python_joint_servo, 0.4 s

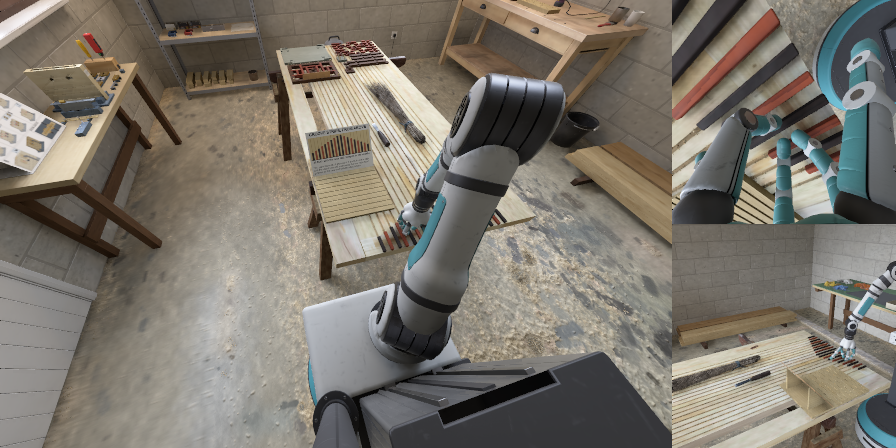R joints 35 27 125 -2 26 -122, 407 -247 776, 2 -3 -100, 2 100 -3, 19, tips 0 -18 146, 103 -33 138, 11 14 146, -10 14 146, -103 -33 138. Torso joints 604. Base. Head -15 56. Camera 10 167 1538, 54 -14 -83, -26 -97 0
arm.servo_j([0.610, 0.471, 2.189, -0.033, 0.448, -2.134])
arm.gripper.move(0.019)
arm.move_thumb(0.000, -0.018, 0.146)
arm.move_index(0.103, -0.033, 0.138)
arm.move_middle(0.011, 0.014, 0.146)
arm.move_ring(-0.010, 0.014, 0.146)
arm.move_little(-0.103, -0.033, 0.138)
torso.move(0.604)
base.move(0.000, 0.000, 0.000)
head.move(-0.260, 0.978)

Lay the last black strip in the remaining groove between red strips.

arm.servo_j([0.678, 0.330, 2.246, 0.059, 0.514, -2.136])
arm.gripper.move(0.020)
arm.move_thumb(0.000, -0.018, 0.147)
arm.move_index(0.113, -0.036, 0.130)
arm.move_middle(0.011, 0.015, 0.147)
arm.move_ring(-0.010, 0.015, 0.146)
arm.move_little(-0.109, -0.035, 0.133)
head.move(-0.257, 0.978)
